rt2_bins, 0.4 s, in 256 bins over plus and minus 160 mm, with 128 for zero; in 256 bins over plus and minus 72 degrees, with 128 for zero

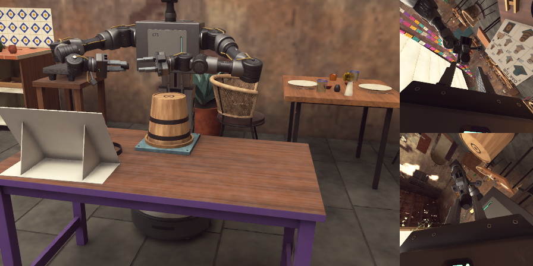R 519 -106 1112, -42 90 -6, -56 -31 -77, 26. L 494 -35 1116, 42 -91 -5, 70 36 -62, 46. Base. Camera 2126 506 1380, -93 -15 -33, -16 99 2

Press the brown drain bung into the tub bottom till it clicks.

0 128 131 134 131 129 128 255 129 124 130 124 129 129 148 128 128 128
